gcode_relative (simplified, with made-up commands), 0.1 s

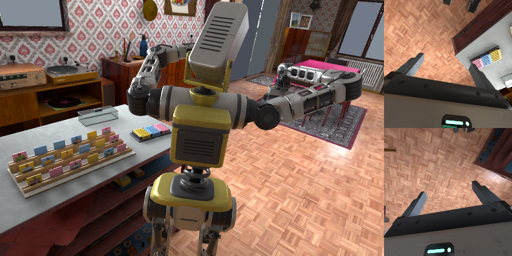R 351 -355 270, 0 0 -100, 0 100 0, 110. L 400 -50 332, 0 0 -100, 0 100 0, 110. Base. Camera -757 17 684, 90 1 -44, 7 -99 10

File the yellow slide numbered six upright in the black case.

M100 (base) -0.4 0.0 3.0
